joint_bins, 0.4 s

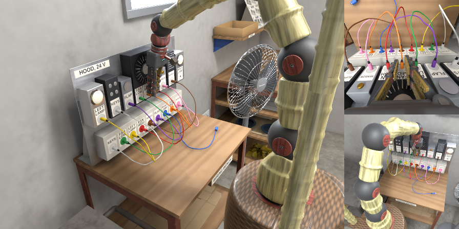R joints 11 3 21 92 3 50 -13, 621 -100 254, 23 0 -97, 1 100 0, 19. Torso joints 171. Camera -63 692 679, 53 -71 -47, -81 -58 -4

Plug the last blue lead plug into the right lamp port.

134 112 127 141 124 134 147 37 128
